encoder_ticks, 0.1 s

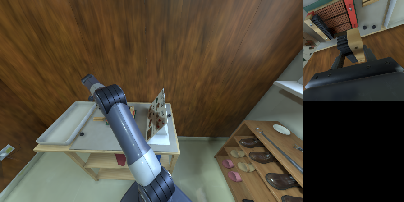R joints 6 50 44 -24 63 50, 730 -151 1101, 36 -40 -84, 75 66 1, 57. Torso joints 527. Base. Camera 1 90 1566, 54 -58 -61, -73 -68 0
2117,2612,2549,1776,2762,2615,57,527,0,0,2048

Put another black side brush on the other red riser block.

2108,2642,2562,1762,2726,2645,47,527,0,0,2048
